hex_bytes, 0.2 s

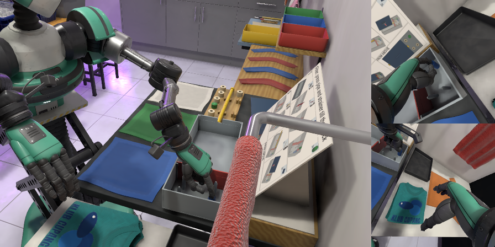R -262 466 457, -1 100 0, 84 1 -55, 96, tips 15 -12 123, 21 106 124, 4 106 125, -13 107 122, -28 104 102. L 44 601 562, -10 99 4, -94 -11 32, 0, tips 33 -78 95, 27 -109 122, 5 -41 64, -10 -38 59, -22 -37 55. Base. Camera 664, 3 57 82, 100 -4 0

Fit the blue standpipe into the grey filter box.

8008008008008008000008008008008008008008008008008008008008008008008008087E17F47F67FFFFF8008008008147EF7FA800800800800800800800800800800800800
